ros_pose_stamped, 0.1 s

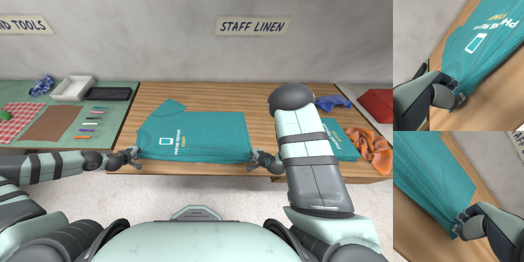R 406 -287 828, 0 0 -100, 100 -3 0, 0, tips 12 36 103, 16 50 106, 2 48 105, -11 43 103. L 419 307 826, 1 0 -100, -100 2 -1, 0, tips 15 -38 102, 18 -51 105, 4 -50 104, -11 -47 103. Base. Head 0 55. Camera 126 1 1490, 57 0 -82, 0 -100 0
right_pose: {position: {x: 0.4061, y: -0.2866, z: 0.8278}, orientation: {x: -0.716, y: -0.698, z: 0.000, w: 0.000}}
right_gripper: {position: 0.0004}
right_thumb: {thumb_x: 0.0122, thumb_y: 0.0359, thumb_z: 0.1026}
right_index: {index_x: 0.0159, index_y: 0.0495, index_z: 0.1056}
right_middle: {middle_x: 0.0025, middle_y: 0.0484, middle_z: 0.1053}
right_ring: {ring_x: -0.0106, ring_y: 0.0429, ring_z: 0.1026}
left_pose: {position: {x: 0.4191, y: 0.3069, z: 0.8257}, orientation: {x: -0.700, y: 0.714, z: -0.002, w: 0.003}}
left_gripper: {position: 0.0004}
left_thumb: {thumb_x: 0.0145, thumb_y: -0.0376, thumb_z: 0.1016}
left_index: {index_x: 0.0178, index_y: -0.0512, index_z: 0.1047}
left_middle: {middle_x: 0.0040, middle_y: -0.0499, middle_z: 0.1042}
left_ring: {ring_x: -0.0107, ring_y: -0.0475, ring_z: 0.1027}
base: {forward: 0.0000, left: 0.0000, turn_left: 0.000}
head: {pan: 0.001, tilt: 0.960}

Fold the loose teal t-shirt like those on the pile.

right_pose: {position: {x: 0.4008, y: -0.2857, z: 0.8248}, orientation: {x: -0.716, y: -0.698, z: 0.000, w: 0.000}}
right_gripper: {position: 0.0000}
right_thumb: {thumb_x: 0.0169, thumb_y: 0.0595, thumb_z: 0.0900}
right_index: {index_x: 0.0164, index_y: 0.0312, index_z: 0.0977}
right_middle: {middle_x: 0.0036, middle_y: 0.0394, middle_z: 0.1009}
right_ring: {ring_x: -0.0105, ring_y: 0.0431, ring_z: 0.1024}
left_pose: {position: {x: 0.4136, y: 0.3076, z: 0.8230}, orientation: {x: -0.700, y: 0.714, z: -0.002, w: 0.003}}
left_gripper: {position: 0.0000}
left_thumb: {thumb_x: 0.0161, thumb_y: -0.0565, thumb_z: 0.0914}
left_index: {index_x: 0.0169, index_y: -0.0360, index_z: 0.0986}
left_middle: {middle_x: 0.0041, middle_y: -0.0430, middle_z: 0.1012}
left_ring: {ring_x: -0.0104, ring_y: -0.0469, ring_z: 0.1018}
